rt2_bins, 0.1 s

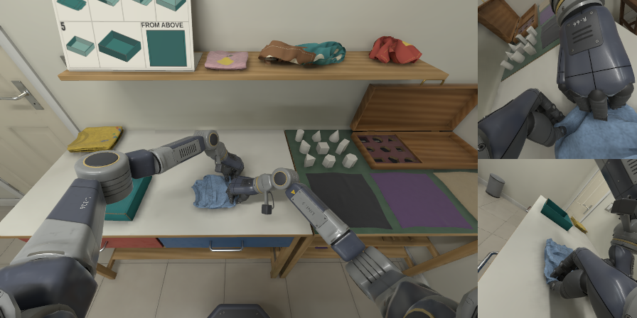R 497 16 819, 7 24 -97, 26 93 25, 1, tips 14 38 125, 21 53 126, 3 54 126, -13 48 122, -27 49 109. L 603 28 819, -4 15 -99, -28 95 16, 3, tips 14 -29 125, 23 -47 125, 3 -48 126, -13 -47 121, -27 -49 109. Base. Head 0 46. Camera 113 0 1445, 70 0 -72, 0 -100 0

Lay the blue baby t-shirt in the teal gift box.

0 128 128 128 128 128 128 255 128 128 128 128 128 128 128 128 128 128 128 128 128 128 128 128 128 128 128 128 128 255 128 128 128 128 128 128 128 128 128 128 128 128 128 128 128 128 128 128 128 128
